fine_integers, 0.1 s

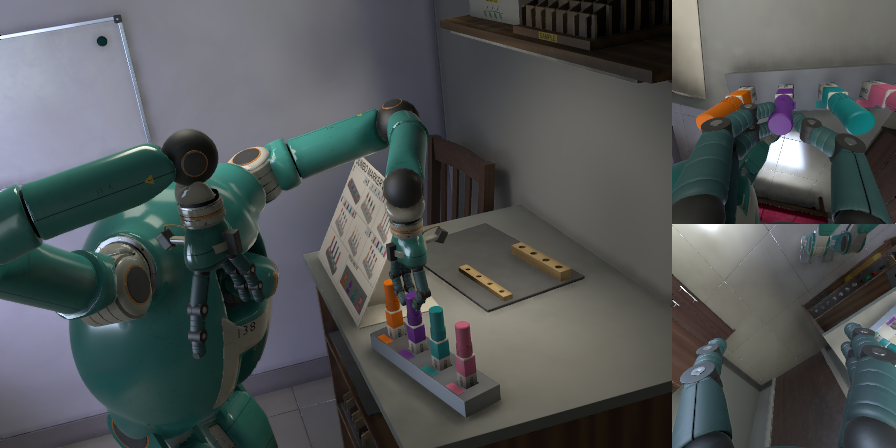R 306 -315 346, 0 0 -100, 0 100 0, 126, tips 0 -75 146, 12 74 147, -12 74 147. L 424 114 147, -5 6 -100, 71 -70 -8, 13, tips 0 14 143, 12 -16 145, -12 -15 145. Base. Camera 861 -1082 832, -40 84 -37, 92 37 -14
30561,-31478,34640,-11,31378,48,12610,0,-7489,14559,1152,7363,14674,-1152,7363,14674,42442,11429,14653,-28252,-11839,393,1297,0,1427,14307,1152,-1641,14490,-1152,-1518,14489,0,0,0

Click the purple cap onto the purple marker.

30683,-31447,34599,-9,31392,37,12610,0,-7487,14560,1151,7360,14675,-1151,7360,14675,42407,11653,13254,-28203,-11839,466,0,0,-2273,11607,1151,1559,12790,-1151,1583,12789,-8,9,1
